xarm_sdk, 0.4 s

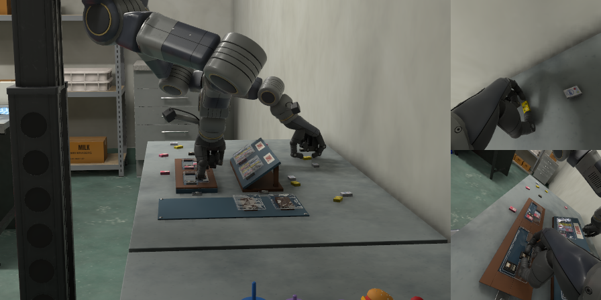R 265 10 19, -8 1 -100, 4 100 0, 4, tips 18 33 106, 19 59 108, 7 44 65, -10 42 58, -22 41 52. L 597 310 1, 0 0 -100, -96 -28 0, 16, tips 17 -25 107, 17 -69 108, 6 -44 74, -10 -40 66, -21 -39 60. Base. Camera 191 -1601 407, 8 98 -19, 100 -8 0
right.set_servo_cartesian([264.7, 10.1, 18.7, 179.8, -4.6, 177.8])
right.set_gripper_position(33)
right.move_thumb(18.1, 32.8, 106.4)
right.move_index(18.6, 59.2, 108.2)
right.move_middle(6.5, 44.0, 64.9)
right.move_ring(-9.7, 41.7, 57.7)
right.move_little(-21.8, 41.5, 52.0)
left.set_servo_cartesian([596.6, 309.5, 1.2, -179.9, 0.1, -73.7])
left.set_gripper_position(142)
left.move_thumb(17.0, -25.1, 106.6)
left.move_index(17.4, -68.5, 108.1)
left.move_middle(6.3, -43.8, 74.5)
left.move_ring(-9.5, -40.2, 65.5)
left.move_little(-21.4, -38.9, 59.7)
base.move(0.0, 0.0, 0.0)

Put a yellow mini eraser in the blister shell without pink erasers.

right.set_servo_cartesian([266.2, 9.3, 18.3, 179.9, -2.2, 177.8])
right.set_gripper_position(75)
right.move_thumb(18.1, 28.7, 107.4)
right.move_index(18.4, 63.3, 108.1)
right.move_middle(6.5, 44.0, 64.8)
right.move_ring(-9.8, 41.8, 57.6)
right.move_little(-21.2, 40.6, 52.6)
left.set_servo_cartesian([596.7, 309.4, 1.0, -179.9, 0.2, -73.7])
left.set_gripper_position(75)
left.move_thumb(17.0, -29.7, 106.6)
left.move_index(17.4, -63.0, 108.2)
left.move_middle(6.3, -43.8, 74.6)
left.move_little(-21.2, -38.9, 59.8)
base.move(0.1, 0.0, 0.0)
